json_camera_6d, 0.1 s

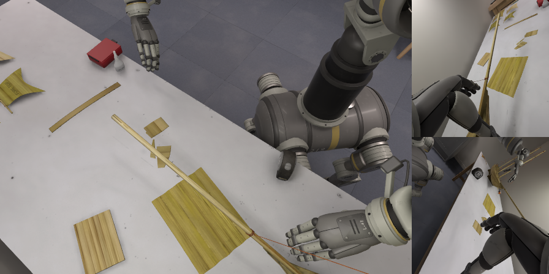R -173 -235 828, -23 67 70, 56 69 -47, 81, tips 13 -10 103, 18 89 104, 3 90 105, -11 90 102, -24 88 86. L 199 172 498, -1 49 87, 99 -12 8, 81, tips 13 10 103, 18 -89 104, 3 -89 105, -11 -90 102, -24 -88 86. Camera 1466, 1 -49 -87
{"right": {"position": [-0.173, -0.235, 0.828], "rotation": [0.796, -0.284, 0.535, 0.558, 0.686, -0.466], "gripper": 0.081, "thumb": [0.013, -0.010, 0.103], "index": [0.018, 0.089, 0.104], "middle": [0.003, 0.090, 0.105], "ring": [-0.011, 0.090, 0.102], "little": [-0.024, 0.088, 0.086]}, "left": {"position": [0.199, 0.172, 0.498], "rotation": [-0.142, -0.864, 0.482, 0.990, -0.118, 0.079], "gripper": 0.081, "thumb": [0.013, 0.010, 0.103], "index": [0.018, -0.089, 0.104], "middle": [0.003, -0.089, 0.105], "ring": [-0.011, -0.090, 0.102], "little": [-0.024, -0.088, 0.086]}}

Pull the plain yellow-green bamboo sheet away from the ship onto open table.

{"right": {"position": [-0.168, -0.244, 0.846], "rotation": [0.917, -0.215, 0.335, 0.382, 0.708, -0.593], "gripper": 0.081, "thumb": [0.013, -0.010, 0.103], "index": [0.018, 0.089, 0.104], "middle": [0.003, 0.090, 0.105], "ring": [-0.011, 0.090, 0.102], "little": [-0.024, 0.088, 0.086]}, "left": {"position": [0.199, 0.172, 0.498], "rotation": [-0.142, -0.865, 0.482, 0.990, -0.118, 0.079], "gripper": 0.081, "thumb": [0.013, 0.010, 0.103], "index": [0.018, -0.089, 0.104], "middle": [0.003, -0.089, 0.105], "ring": [-0.011, -0.090, 0.102], "little": [-0.024, -0.088, 0.086]}}
